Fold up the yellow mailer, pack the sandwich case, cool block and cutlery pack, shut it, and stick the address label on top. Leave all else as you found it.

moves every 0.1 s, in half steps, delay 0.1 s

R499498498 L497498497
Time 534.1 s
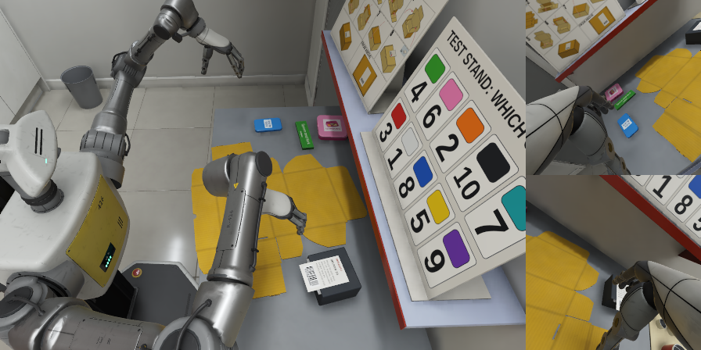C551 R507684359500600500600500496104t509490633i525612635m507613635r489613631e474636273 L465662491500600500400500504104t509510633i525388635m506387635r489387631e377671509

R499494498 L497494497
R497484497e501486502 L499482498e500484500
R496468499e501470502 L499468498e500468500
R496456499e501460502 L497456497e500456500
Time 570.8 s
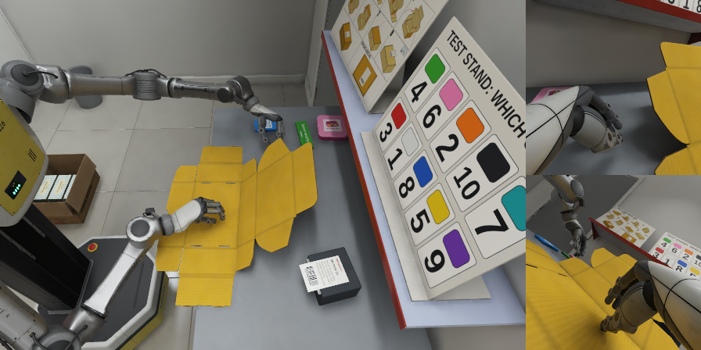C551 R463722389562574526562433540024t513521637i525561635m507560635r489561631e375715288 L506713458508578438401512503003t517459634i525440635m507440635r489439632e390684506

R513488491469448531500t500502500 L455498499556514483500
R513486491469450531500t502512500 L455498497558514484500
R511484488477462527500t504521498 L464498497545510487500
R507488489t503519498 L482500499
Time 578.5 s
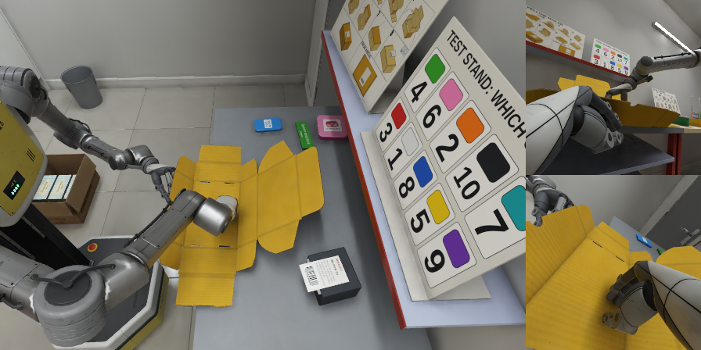C551 R468726384496600499517501599021t515532634i525569635m506570636r489570631e419643295 L421726408533543416422562501002t517460634i525440635m506443634r489439632e307731489

L512472501541520477500m501494502
Ri501505501 L521468499540520479500m500496501r500498500
L529466499540522481500m499500500r500496500
Rt500499500i501506501 L535464499539524483500m499502499
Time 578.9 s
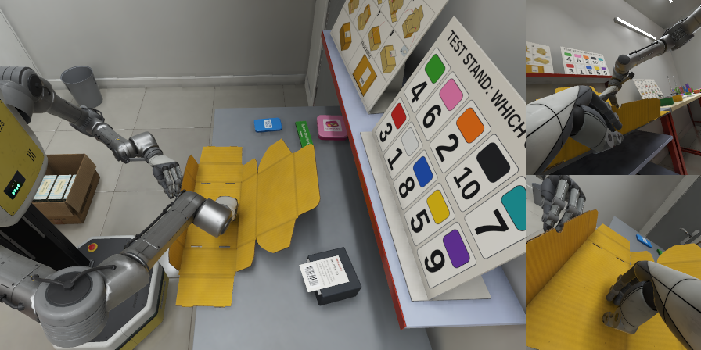C551 R468727384497600500516501599020t516533634i525569636m506570635r489570631e418644295 L425720409530564429436569535005t517459634i525440635m507437636r489442630e326723505

Rm501504502 L544468497540526488500r499495501
L550472496539526491500
L552478497538524495500
L552482499533520500500r500496502e619408528
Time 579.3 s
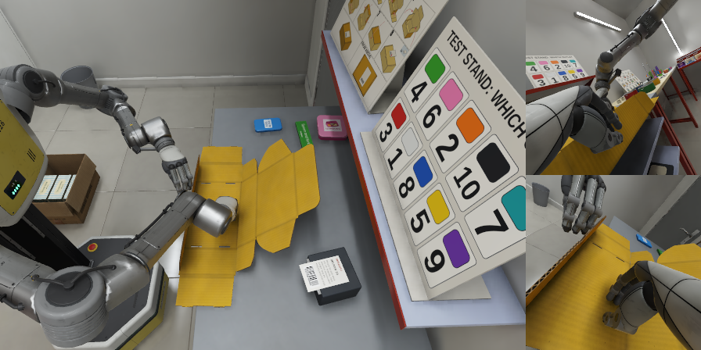C551 R468727384497600500516501599021t516532634i525569635m506570635r489570631e418644295 L434715409526578443449561561004t517459634i525440635m506439635r489440630e347710514

Ri501506501 L548492500526514504500r500496502e590432510
Rt500498500 L539500500517506504500e562458499
L531506500511502505500e541476494
L525508500509500504500e531484491
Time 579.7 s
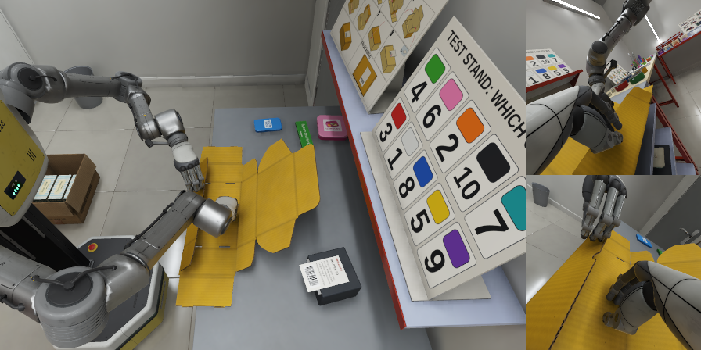C551 R468727384497600500516501599021t516533634i525569635m506570635r489570631e418643295 L442715409520587455454549574004t517459634i525440635m506439635r489439631e366696518

L523510500507500504500
Rt500502500i500501500m500501501 L521510499507500504500
Rt500506499i500497499m500499500 L515508500
Rt501509498i499495499m500498500 Lr499496502
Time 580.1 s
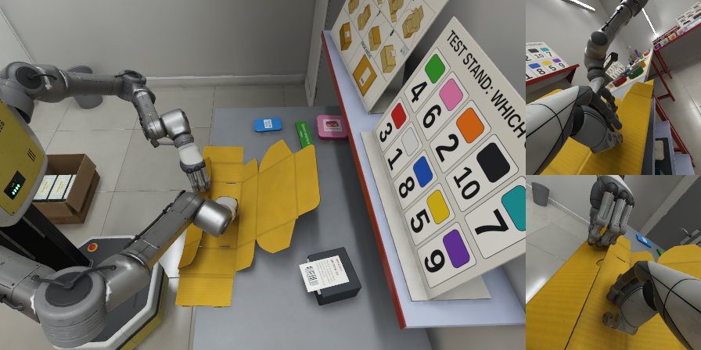C551 R468727384497600500516501599022t516532634i525570635m506570635r489570631e418643295 L446716409518590459453544577004t517459634i525440635m506439635r489440631e371693516

Rt501509498i499494499
Rt500508498m500498500 Lr499495503
Rt500503499i500499500 L502504500500502500500r499494503
Rt499499501i501501501 L489500501499516489500
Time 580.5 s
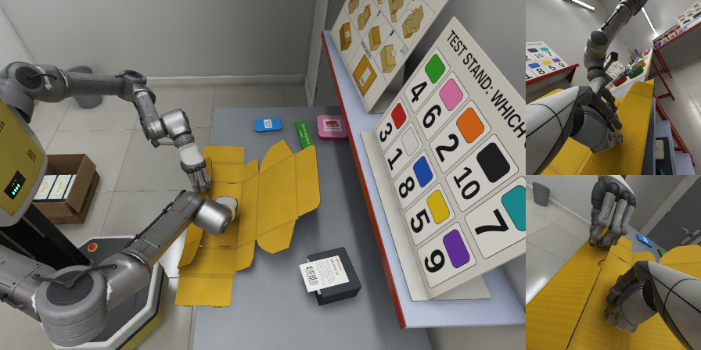C551 R468727384497600499516501599009t517540632i524564634m506567634r489570631e419644295 L446716409518590459454544577004t517459634i525440635m506439635r489440631e372693516

Rt498491502i501506502m500503502 L472494503499532479500
Ri502508502m500504502 L457494508499532479500
Rt498489502i502509502m500505503 L467496506499518489500
Rt498489502i502510502 L487500501499506498500
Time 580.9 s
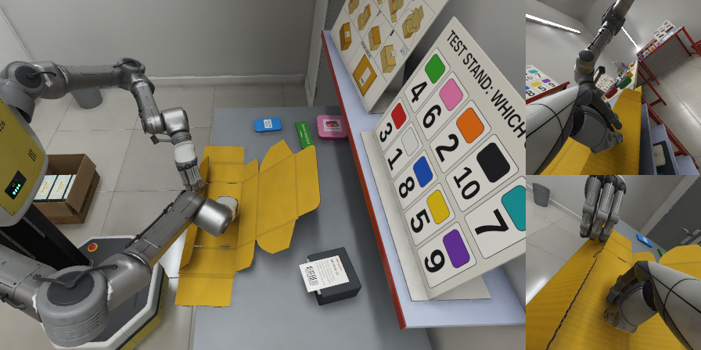C551 R468727384497600499516501599012t517538633i524565634m506567634r489570631e419643295 L440715410522587456475549584004t517459634i525440635m506439635r488435633e371684522

Rt498490502i501509502m501505503 Lr500501499
Rt498491502i501509502 Lr500502499
R500500498500500500500m501505503 L500500498500500500500
Rt498492502i501508502 Lr500503499
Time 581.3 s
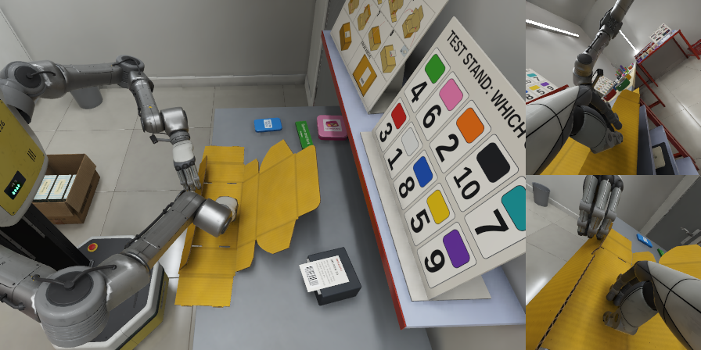C551 R468727384497600499516501599021t516532634i525569635m506568634r489570631e418643295 L440715410522586455476550584003t517459634i525440635m506439635r488436633e371683523

Rt499496501i500504502 Lr501503499
Rt500503500i500500501m500504502
R496504499t501504499i500499500 Lr500503499
Rt501505499i500498500 L498500500
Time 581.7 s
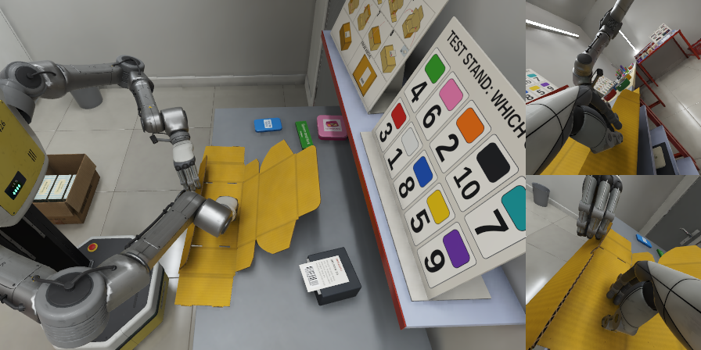C551 R468727384497600500516501599028t515528635i525574637m507570636r489570631e418643294 L440715410522586455477550584003t517459634i525440635m506439635r489438632e371683523

R496508499 L494500500500502500500r500502499
R492518498498500501500i500497499 L484500504501506496500
R491524496i500497499 L468506513499508496500
R491526496497500503500i500497499 L442522525r500501500
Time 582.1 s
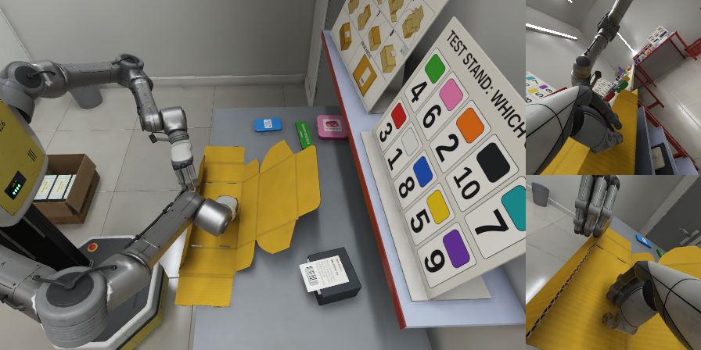C551 R468727384497600500516500599023t515531634i525572636m506569635r489570631e418643295 L438715411523586454480550584004t517459634i525440635m506439635r489440631e370681524

L426530539501506496500
Rt500501500i500497500m500505502 L437524560502514490500e457434547
Ri500496500 L460516577504522483500r500499500e458434543
L476514585506522477500e443474531
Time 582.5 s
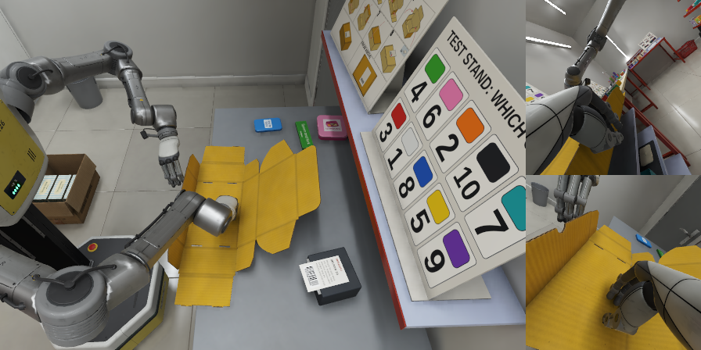C551 R468727385497600500517501599023t515531634i525571636m506569635r489570631e419644295 L425720422525585453489550586004t517459634i525440635m506439635r489440631e360674533

Rt500502500i500496499 L486516587507520473500e433506520
L506522576504512474500e448520510
Ri500495499m501506502 L527528558502504482500
Rt500502500 L546520537502500492500
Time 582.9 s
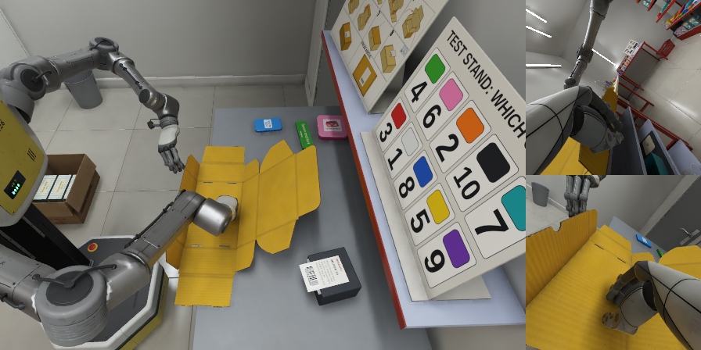C551 R468727384497600499516501599021t515532634i525567635m506570635r489570631e419644295 L425725441537580453509547588004t517459634i525440635m506439635r489439631e345674538

Ri500501500 L561506520
Ri500503500 L566498500501500511500
L567492486498500522500r500500501
Rm500504503 L565486473498502532500e587500464
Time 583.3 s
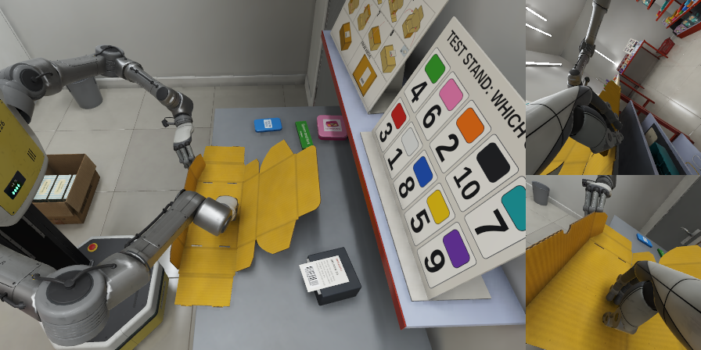C551 R468727384497600499516502599021t515532634i525569635m507570635r489570631e419644295 L438726442531583453506548587004t517459634i525440635m506439635r489440631e355679533

L560480466499504537500r499499501
Rm501503503 L554476458500506533500
L548476450499508527500
L535480445502510523500
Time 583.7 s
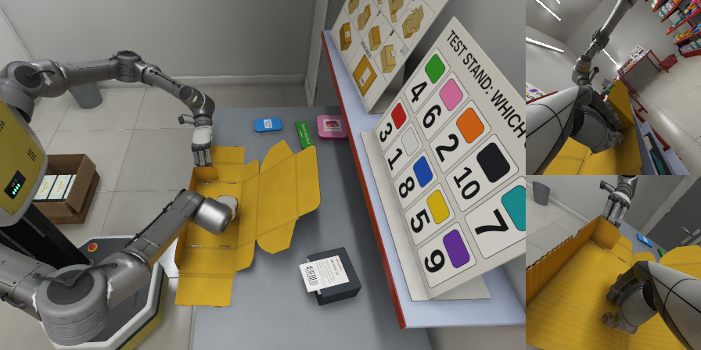C551 R468727385497600499516502599022t515532635i525569635m506570635r489570631e419643295 L448722435510586451498550587003t517459634i525440635m506441635r488439632e370678526

R491524494t500502499 L520486439505514522500m501499501
L501496438508520518500e567492449
L482506440510522517500
L466512446512520517500
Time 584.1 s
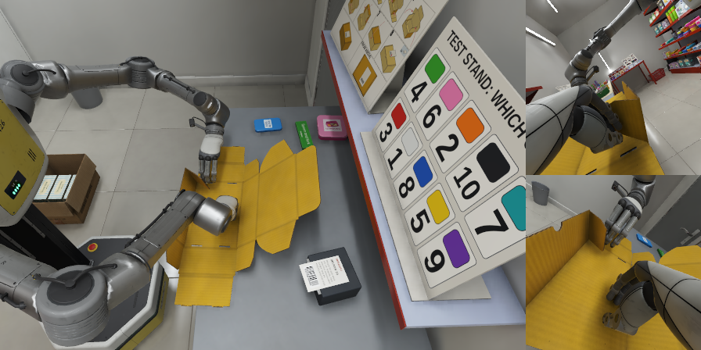C551 R468727385497600499517501599022t515531634i525569635m507570635r489570631e419643295 L450720423490588454502546589003t517459634i524441635m507439636r488439632e385678515

Ri500500501 L462516455511518515500m499500500
L474512473506512508500i501498501
L490504489
Ri500501501 Li501498501
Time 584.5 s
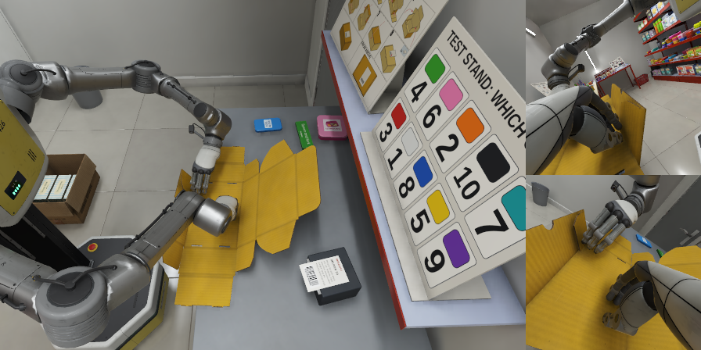C551 R468727385498600500516501599021t515532634i525569635m507569635r489570631e418644295 L444723415478589461508541591003t517459634i525441635m506439636r488439632e391678509

Rm500504503
Li500498500
L503496503
Ri500502500m501505503 L520476526494490492500i500498500
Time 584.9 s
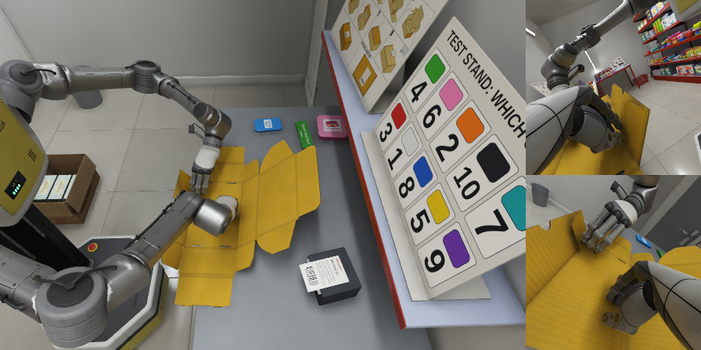C551 R468727385497600500517500599020t516533634i525568635m506569635r489570631e418644295 L444723415478589461508541591003t517459634i525440635m506439636r488439632e392678509

Rt500500501 L537452549489480485500
Ri500503501 L540432553492474483500e470468546
Rm501505504 L536424546496472484500i500501500e472456546
L535428542497472487500
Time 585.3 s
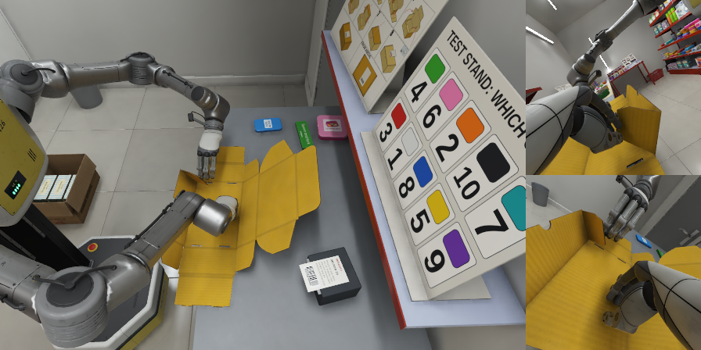C551 R468727385498600500517501599019t516534634i525569636m506569635r489570631e418644295 L453710426496589454497546589004t517459634i525439636m506439636r488439632e385671518

Rt500498500 L538442547498472491500
L549470560496472501500
Ri501503500 L558496571494474507500
Rt500498500 L561510577495476511500e502500499
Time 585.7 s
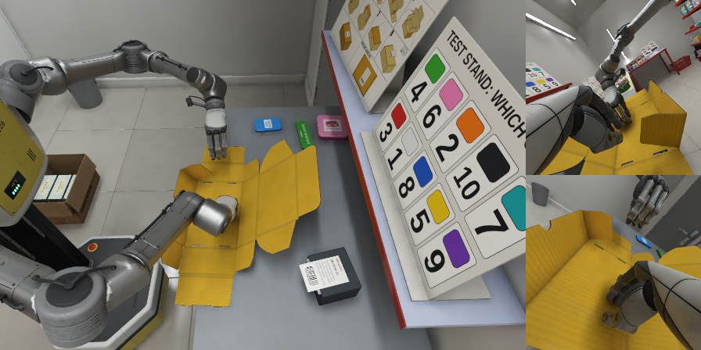C551 R468727385498600500516500599020t516533634i524569636m506569635r489570631e418644295 L462702437505588452482548586004t517459634i525439635m506439636r488439632e381667523

L561512575495476511500
Rt500498500m501506503 L565512570495476511500
Rt500498501 L569516561495478513500
L581524537491482518500
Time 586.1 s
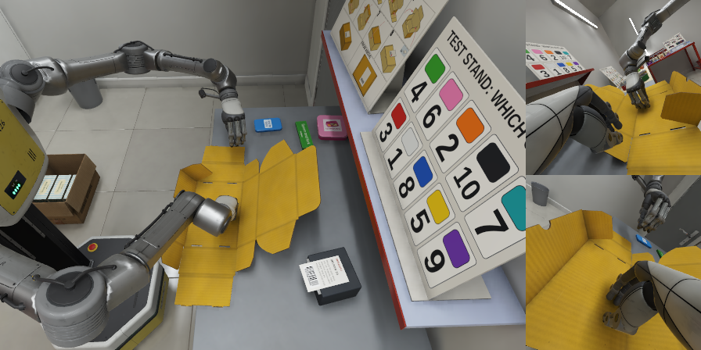C551 R468727385498600500517500599021t516532634i525570635m506569635r489570631e418644295 L476704453506586449463549579004t517459634i525439635m506439636r488439632e382667522

Rm501507504 L590532512488486524500
Rt499497501 L585534499488488524500
Ri500501501 L575530496491488520500
Rt499496501 L558536492494490517500
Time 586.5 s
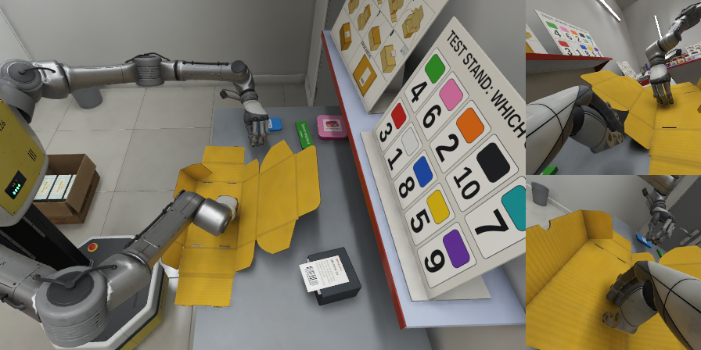C551 R468727385498600500517501599021t516533634i525570635m507569635r489570631e418643295 L493711457498581441447549569004t517459634i525440635m506439636r488439632e396670507

L530550479498496510500
L508558467501498504500
L495552462
L488538458
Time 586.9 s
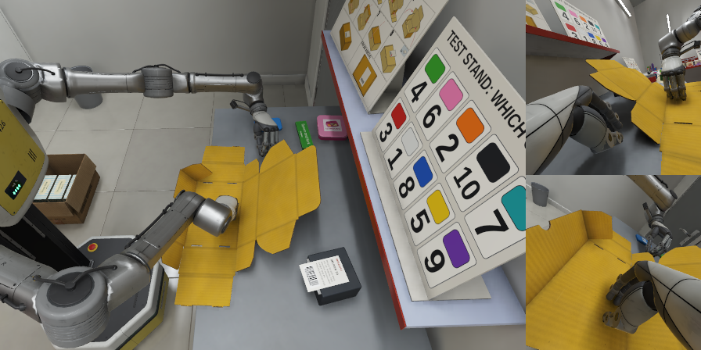C551 R468727385497600500517500599020t516533634i525570636m507569635r489570631e418643295 L499723452494579439441547566004t517459634i525440635m506439636r488439632e408672488

Rt499495500i499501500m501508503 L485522455
L477506461501500496500
L462484478504500493500
Rt499496501 L448468495505502489500
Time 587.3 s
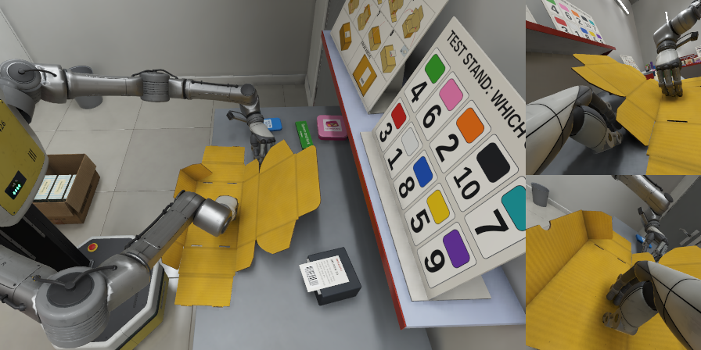C551 R468727385497600500517500599022t515531634i525570635m506569635r489570631e418644295 L496725444495580440442547567004t517459634i525439635m506439636r488439632e403677493

L439468497504508483500
L436478490505514481500
L439484480505520479500
Ri500499500 L444486469506524477500e481502520
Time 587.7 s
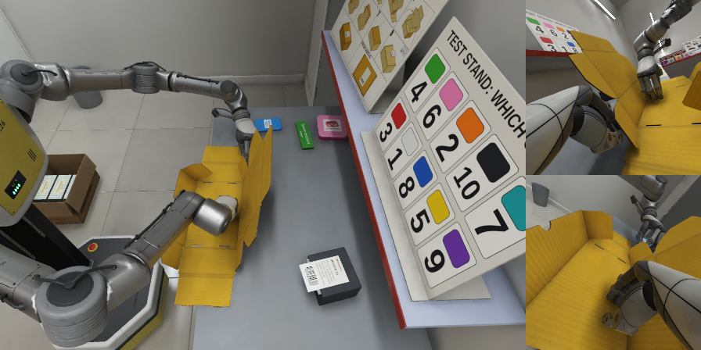C551 R468727385497600500516501599023t515531634i524570635m507570635r489570631e418644295 L483720443502583444453550573003t517459634i525440635m506439636r488439632e390679509

L451488459508524477500
L459488448507520479500
L469490443505508479500
Rm500508504 L479492437507496479500r501500500
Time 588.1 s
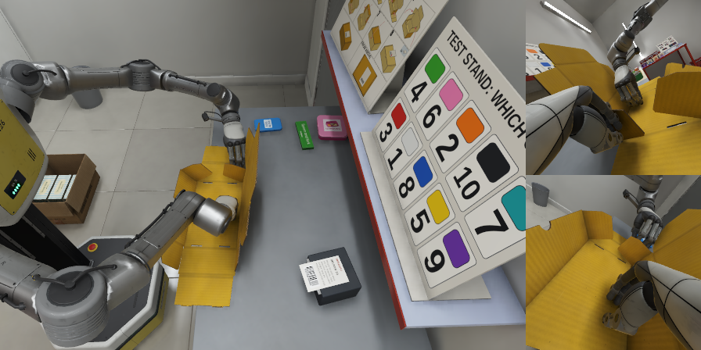C551 R468727385497600500517501599023t515531634i525570635m507569635r489570631e418644295 L474717435508585448474552581003t517459634i525440635m506439636r488440632e386680513

Rt500498501 L488498435511484482500
Ri501499500 L496506435512478486500m501499500e508472510
L503512439513476489500e520466501
L510518443515478491500m501498500e523492483
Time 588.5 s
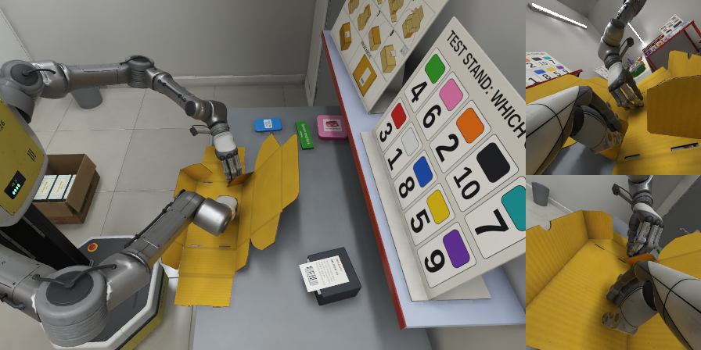C551 R468727385497600499516501599022t515531634i525569635m506569635r489570631e419644295 L472718422524587457470549582003t517459634i525440635m506441635r489439632e385677516

L515524442515478491500e512550460
L518526447515478491500m500498501
L512516468510484494500m500500501r499499500
Lm499501500
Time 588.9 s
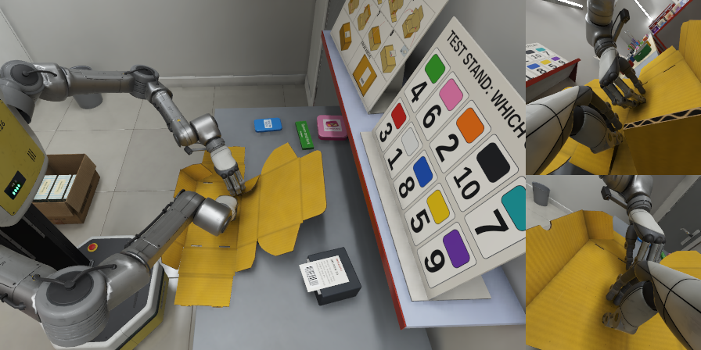C551 R468727385497600499516501599022t515531635i525569635m506570635r489570631e419643295 L476723411534589471460542582004t517459634i525440635m507439635r489440631e387684509

Rt500498500i499500500 L502502499
hold
hold
Lr501500500
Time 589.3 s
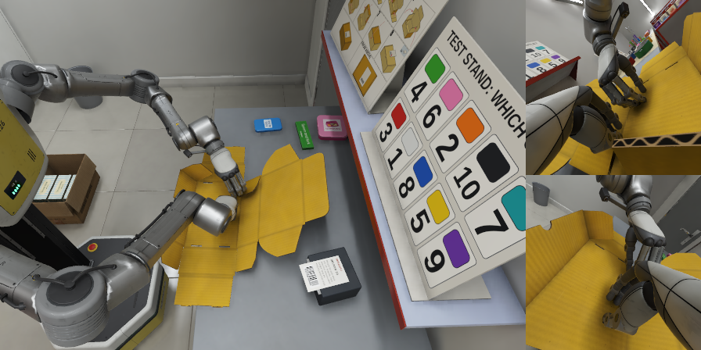C551 R468727385497600499516501599022t515531634i525569635m506569635r489570631e419644295 L476723411535589472459542581003t517459634i525440635m506440635r488439631e387687507

Ri500501501 L502502500
Rt500499501 L504502501
Lm501500500
Rm501508504
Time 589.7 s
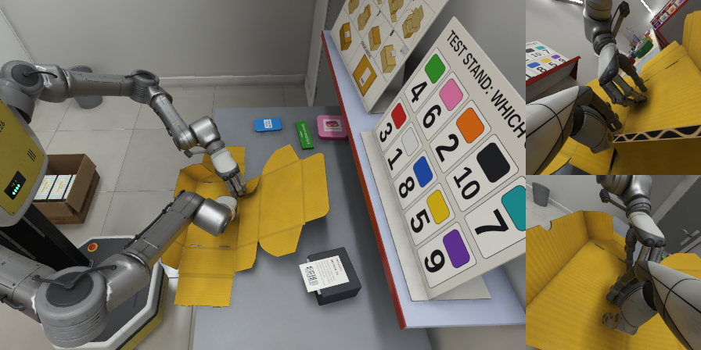C551 R468727384497600500516501599022t515531634i525569636m506570635r489570631e418644295 L477723411535589472459542581003t517459634i525440635m506440635r489440631e387687507

Rm501508504 L500502498r499499500
hold
L501496502500502500500m499500500
Rt500499500i500501500 L505482520493510502500e520428528
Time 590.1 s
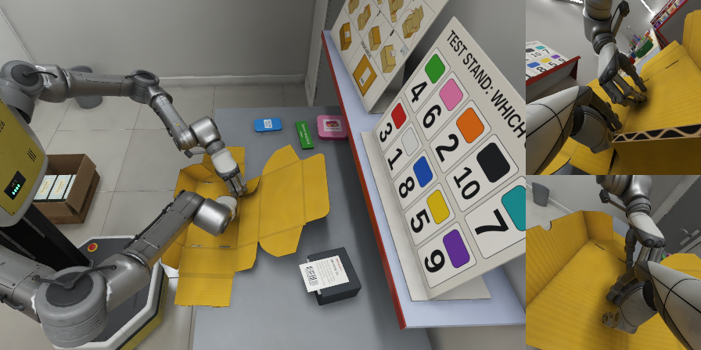C551 R468727384497600500516501599022t515532635i525569636m506570635r489570631e418644295 L477723411535589472459542581003t517459634i525440635m507440635r488439631e387687507

L513468538489516503500e529388538
L518462550488516505500e522406528
L502452550483512508500e494460525
Ri500502500 L477440552479506511500e466490537
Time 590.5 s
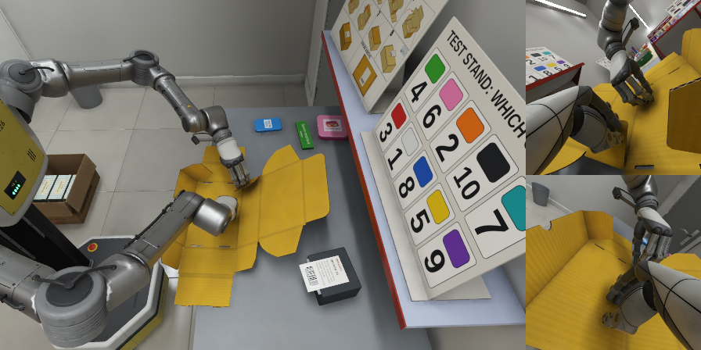C551 R468727384497600500516501599022t515531634i525569636m506570635r489570631e418644295 L479717419530588462466547582003t517459634i525440635m506440635r488439631e391671513

L454436559478498513500e446494550
L440438557478490515500e435478560
L432452555475484518500e427478560
Ri501501500 L434472556472482520500
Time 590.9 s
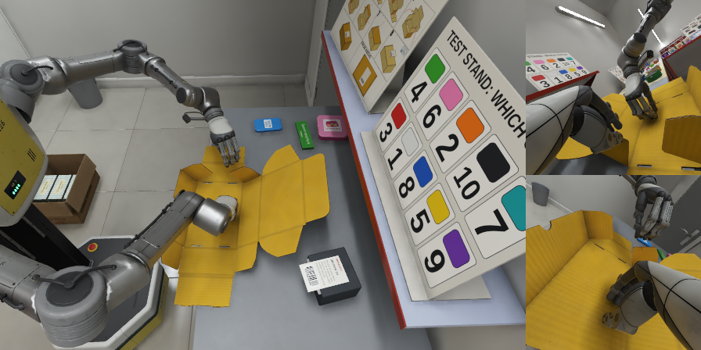C551 R468727384498600500517501599022t515531634i525570635m507569635r489570631e418643295 L468703431524582449458556571003t517459634i525440635m506440635r488439631e380667524

L438494557468478521500
Ri501500500 L443510556464476522500
L443518556463476524500
Ri500499500 L443520556464476522500
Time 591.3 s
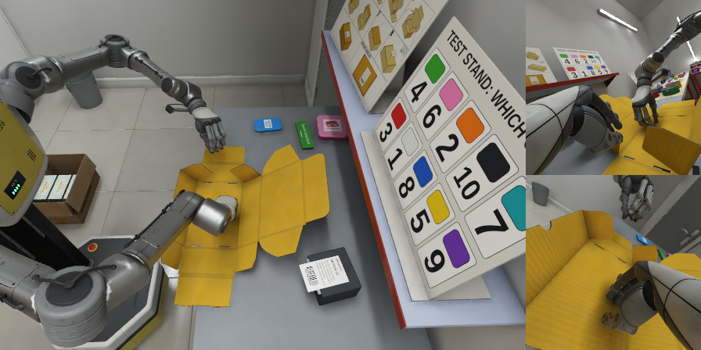C551 R468727384498600500517501599023t515531634i526570635m507569635r489570631e418644295 L455702443522572434439563548003t517459634i525440635m506440635r488439631e361667535

L443520554462474521500
Ri499499500 L443522554462474521500
Rt500500499 L444524552464476522500
Rm501509504 L443528547462478521500
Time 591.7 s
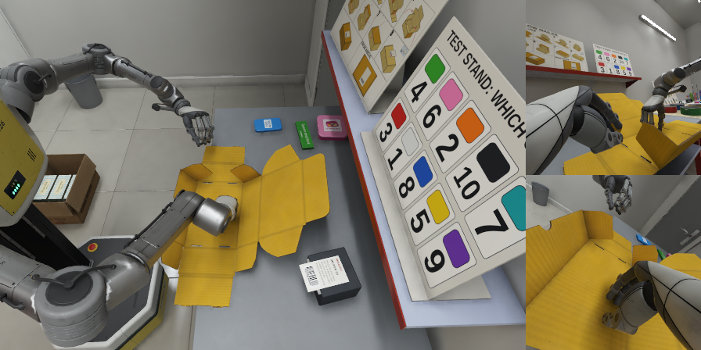C551 R468727385498600500517501599022t515531634i525570635m506569635r489570631e418644295 L443706455527556421423561517003t517459634i525440635m506440635r488439631e338678538

Rt500501500 L443540537459480523500
L444556527457484522500
L444564519457488522500e406598433
L445568515457488522500e409594421
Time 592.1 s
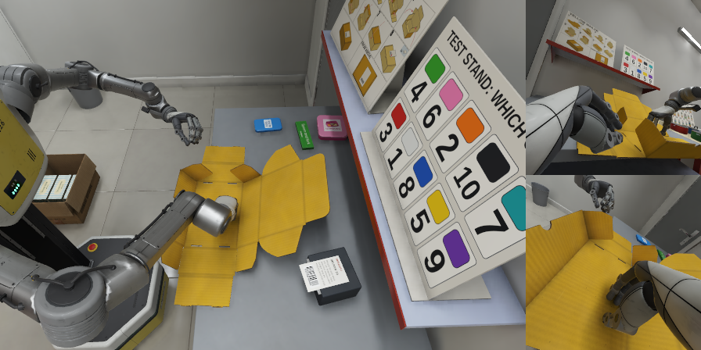C551 R468727385498600500517500599022t515532634i525570635m506569635r489570631e418644295 L431715462531535411413549489003t517459634i525440635m506440635r488439631e316693532

L459568508458484520500e427584420
L486568499461478517500e450584411
L511566490463474515500e473582404
L527564484466470514500e489576404
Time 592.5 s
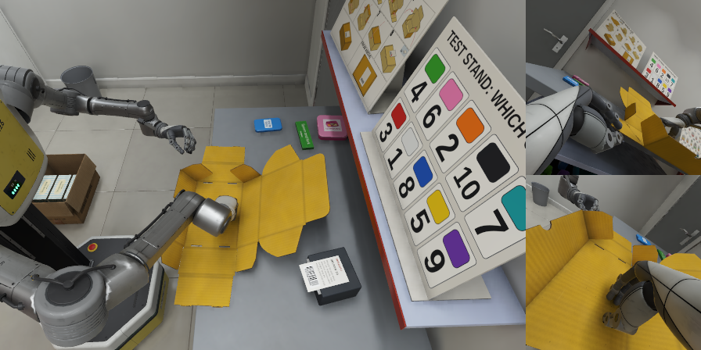C551 R468727385498600500517501599022t515532634i525570635m506569635r489570631e418644295 L425729463540512409411529465003t517459634i525440635m506440635r488439631e300712514

Ri499499500 L540552481470468511500e508560421
L552534482479470509500e526542447
L557514486487474509500e536524472
L551498486490480508500
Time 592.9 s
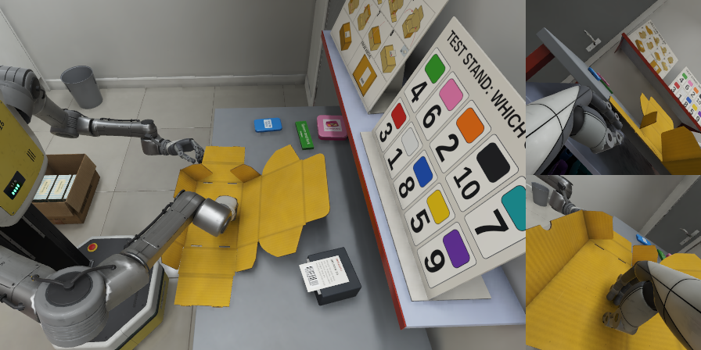C551 R468727384497600500516501599022t515532634i524570635m506570635r489570631e419644295 L436738460558498419419513442003t517459634i525440635m506440635r488439631e301725497

Ri500499500 L536478488495488505500
L517460492
Rm501509504 L503460497500500502500
L499478498500502500500
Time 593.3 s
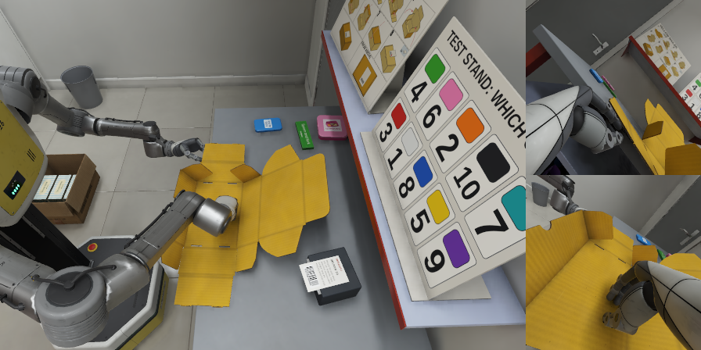C551 R468727384497600500517501599021t515532634i524569635m507569635r489570631e419644295 L442732459564497423424509436003t517459634i525440635m506440635r488439631e307725499

hold
Ri501499500 L500498498
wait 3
Rm501510505 L499498498
Rt500499501
hold
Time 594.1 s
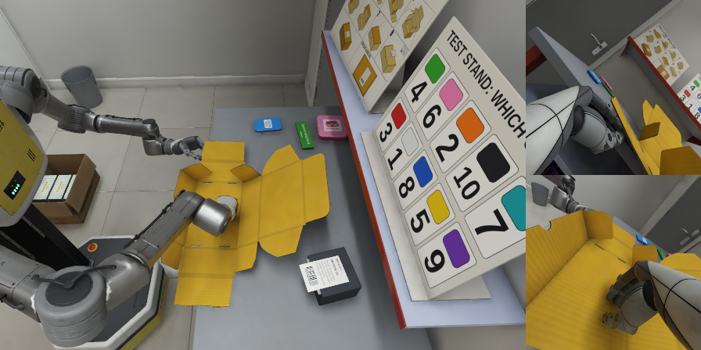C551 R468727384497600500517501599021t515532634i525569635m507569635r489570631e418644295 L442731459563496423423509437003t517459634i525439636m506440635r488439631e308723502

Li499501500
Rt500499500
Ri499501500 L500496498
Rm500510504 L502476499504506499500
Rt500499500 L507456498509512496500
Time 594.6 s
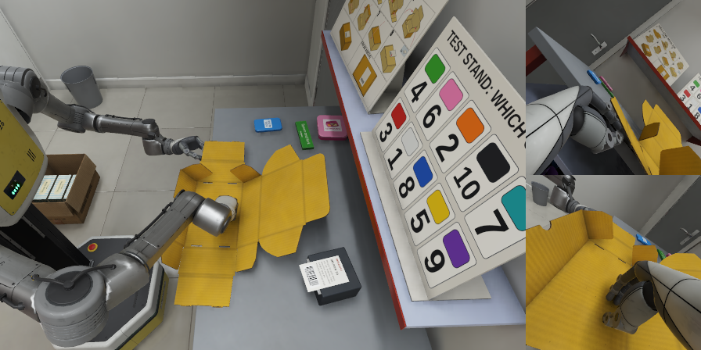C551 R468727384498600500517501599021t515532634i525569635m507569635r489570631e419644295 L442730458563497422423509437003t517459634i524440636m506440635r488439631e308723502

L513450499517522492500i501500499
L515450498524532487500
Ri501501500 L519448499529538485500i501499500
Rt500499500 L519450499529538485500i501498501e557458543
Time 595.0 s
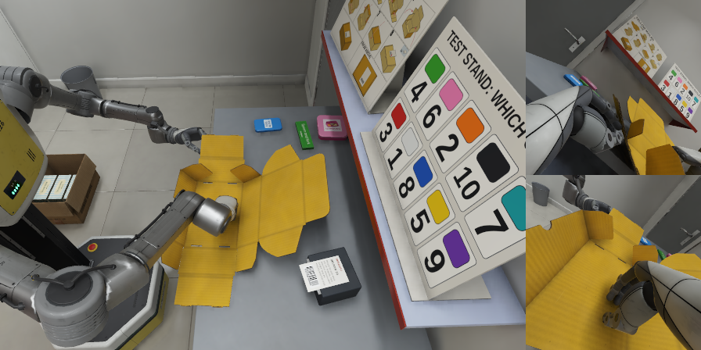C551 R468727385498600499516501599021t515532634i524569635m506570635r489570631e419644295 L444719458547504412414523455002t517459634i525441634m506440635r488439631e315714515

L518456492529536483500
Rm501510505 L516460485530532479500
L515464481529532476500i500498501
Ri500501501 L514468477527532474500
